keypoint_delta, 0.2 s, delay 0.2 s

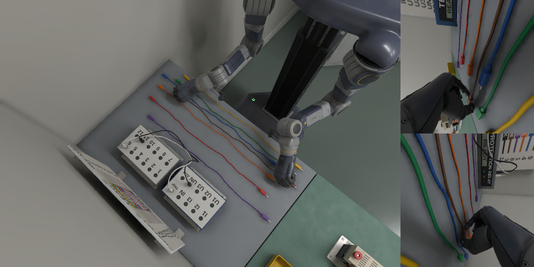R -149 1070 583, -55 68 49, -66 0 -75, 9, tips 15 29 124, 15 64 125, 6 43 74, -10 40 66, -21 39 59. L 311 1070 166, 53 68 -51, 69 0 72, 9, tips 15 -30 124, 15 -64 125, 7 -43 74, -10 -40 66, -21 -39 59. Base. Camera 1082, -4 94 34, 100 5 0

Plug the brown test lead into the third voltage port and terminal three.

R500501500494500494506500507t502517495i503482494m500500497r500500497l500501497 L500502500500499500500499500t501500500i500500500m500500499r500500499l500500500 B500500500
